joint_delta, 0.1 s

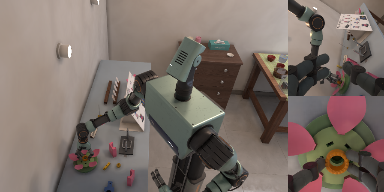R joints -5 30 74 37 -69 29, 380 -437 859, 6 8 -99, 78 -63 0, 30, tips 0 -24 145, 12 23 146, -12 24 146. L joints -42 2 115 85 -96 -79, 140 13 1097, -15 -99 -8, -46 14 -88, 20, tips 0 19 145, 12 -18 147, -12 -18 146. Torso joints 945. Base. Camera 600 551 2192, -42 -64 -64, -86 51 5

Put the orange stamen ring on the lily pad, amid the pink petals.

R502497500491497503485t500503499i500497499m500498500 L500500500500500500501t500499500i500500500m500500500 B500500500
